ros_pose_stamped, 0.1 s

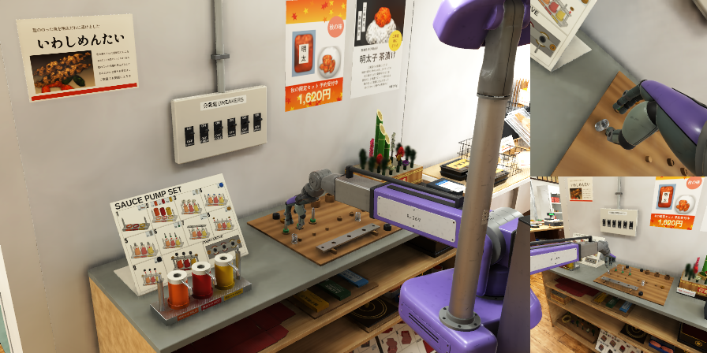R 747 204 86, 0 0 -100, 96 28 0, 35, tips 15 22 122, 24 72 123, 6 72 123, -9 32 78, -19 32 71. Base. Camera -790 948 925, 86 -35 -36, -38 -92 0
pose: {position: {x: 0.7473, y: 0.2038, z: 0.0855}, orientation: {x: -0.600, y: -0.800, z: -0.002, w: 0.001}}
gripper: {position: 0.0349}
thumb: {thumb_x: 0.0147, thumb_y: 0.0224, thumb_z: 0.1221}
index: {index_x: 0.0237, index_y: 0.0723, index_z: 0.1229}
middle: {middle_x: 0.0062, middle_y: 0.0724, middle_z: 0.1229}
ring: {ring_x: -0.0087, ring_y: 0.0317, ring_z: 0.0780}
little: {little_x: -0.0185, little_y: 0.0322, little_z: 0.0706}
base: {forward: 0.0000, left: 0.0000, turn_left: 0.000}

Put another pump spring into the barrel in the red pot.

pose: {position: {x: 0.7467, y: 0.2041, z: 0.0744}, orientation: {x: -0.600, y: -0.800, z: -0.002, w: 0.000}}
gripper: {position: 0.0354}
thumb: {thumb_x: 0.0148, thumb_y: 0.0225, thumb_z: 0.1221}
middle: {middle_x: 0.0063, middle_y: 0.0725, middle_z: 0.1228}
ring: {ring_x: -0.0092, ring_y: 0.0318, ring_z: 0.0775}
little: {little_x: -0.0174, little_y: 0.0321, little_z: 0.0706}
